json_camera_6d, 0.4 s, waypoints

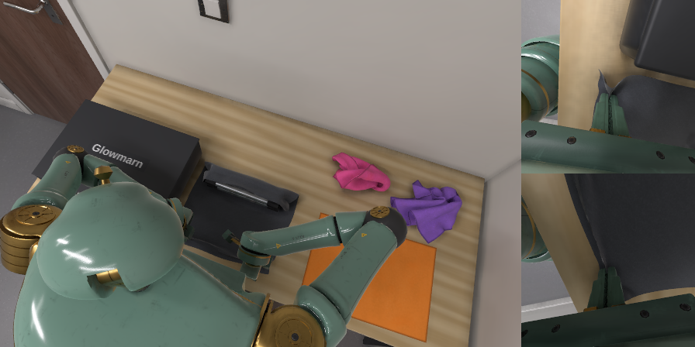R -17 261 1008, -3 41 91, 35 -85 39, 2. L -229 188 1036, -1 42 91, 36 -85 39, 2. Base. Camera 1838, 2 -41 -91
{"right": {"position": [-0.017, 0.261, 1.008], "rotation": [-0.936, -0.329, 0.123, 0.350, -0.849, 0.395], "gripper": 0.002}, "left": {"position": [-0.229, 0.188, 1.036], "rotation": [-0.934, -0.326, 0.145, 0.357, -0.847, 0.393], "gripper": 0.002}, "base": [0.000, 0.000, 0.000]}

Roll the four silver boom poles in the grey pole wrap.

{"right": {"position": [-0.015, 0.259, 1.011], "rotation": [-0.936, -0.329, 0.126, 0.352, -0.850, 0.392], "gripper": 0.005}, "left": {"position": [-0.228, 0.185, 1.040], "rotation": [-0.934, -0.326, 0.143, 0.356, -0.849, 0.391], "gripper": 0.006}, "base": [0.000, 0.000, 0.000]}
